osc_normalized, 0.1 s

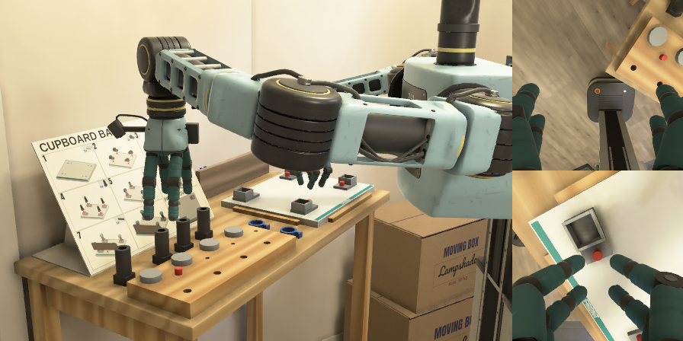R 258 -505 58, 1 1 -100, 57 -82 0, 24, tips 18 -20 131, 19 20 131, -19 20 131, -19 -19 131. L 508 117 211, 0 1 -100, 0 -100 -1, 112, tips 19 66 131, 19 -66 131, -19 -66 131, -19 66 131. Base. Camera 320 1019 512, 5 -96 -27, -100 -6 0

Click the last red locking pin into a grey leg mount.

[0.007, 0.008, 0.002, 0.000, 0.000, 0.000, 0.57, 0.000, 0.000, 0.000, 0.000, 0.000, 0.000, 0.000, 0.000, 0.000, 0.000, 0.000, 0.000, 0.008, 0.010, -0.005, 0.000, 0.000, 0.000, -1.00, 0.000, 0.000, 0.000, 0.000, 0.000, 0.000, 0.000, 0.000, 0.000, 0.000, 0.000, 0.000, 0.101, 0.098, -0.001]
